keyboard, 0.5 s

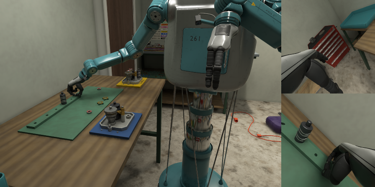R -413 452 1120, -7 100 2, -97 -7 23, 0, tips 18 35 105, 19 55 107, 7 44 69. L 195 156 511, 0 100 0, 40 0 91, 96, tips 15 12 123, 21 -106 124, 4 -106 125. Base. Camera 471, -1 37 93, 100 2 0

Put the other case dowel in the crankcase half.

R> d30 r32 s26 middle 0 0 -4
